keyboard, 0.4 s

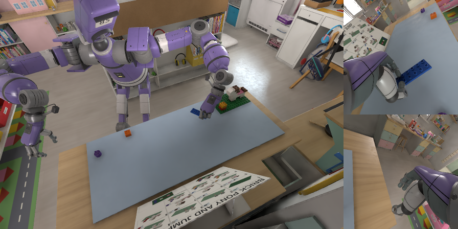R -569 592 330, 0 100 -1, -34 0 -94, 51, tips 14 14 124, 23 80 126, 7 80 125, -10 40 66. L 142 670 536, -1 100 0, 61 1 79, 8, tips 18 -30 107, 18 -61 109, 6 -44 63, -10 -43 56. Base. Camera 753, -4 77 64, 100 5 0

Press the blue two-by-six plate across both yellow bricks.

L> d71 r7 w60 e16 x8
